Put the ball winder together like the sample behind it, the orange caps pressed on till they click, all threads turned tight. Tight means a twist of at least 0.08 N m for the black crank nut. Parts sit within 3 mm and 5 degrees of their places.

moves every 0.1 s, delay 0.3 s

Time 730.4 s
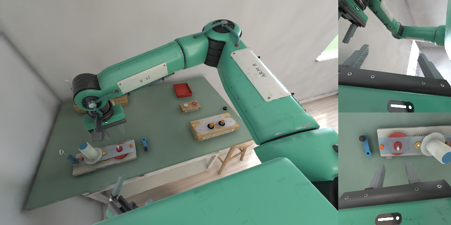C548 R454611320497600506409500459044e538539350 L476613275536429561580490440110e456633151 E483548

R524528510501503500500e520513503
R513526506e510511502
R505521502
R501512499
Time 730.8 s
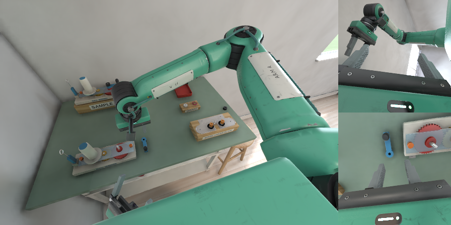C548 R470622327496599509406500466044e556544354 L476613275536429561580490440110e456633151 E483548

hold
hold
hold
hold
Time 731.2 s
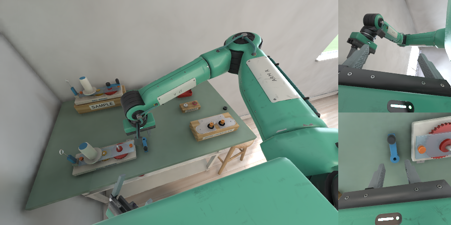C548 R473630328496599510406500467044e558548354 L476613275536429561580490440110e456633151 E483548

hold
R499499499
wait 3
R500509500500503500500
R500519501500505500500
R500521501
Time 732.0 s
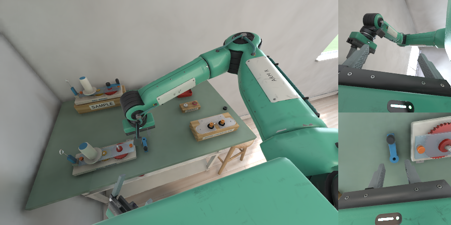C548 R473630328496599510406500467044e558548354 L476613275536429561580490440110e456633151 E483548

R500518501500502500500
R501513500
R501508499
R500503500
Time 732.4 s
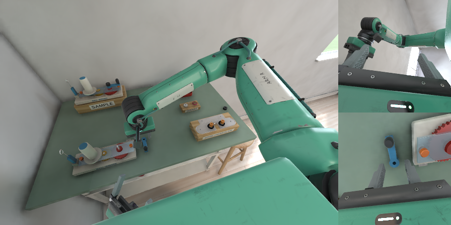C548 R473636329497600509404500471044e557552355 L476613275536429561580490440110e456633151 E483548

hold
hold
R500499499501500500460
R500499499501500500460
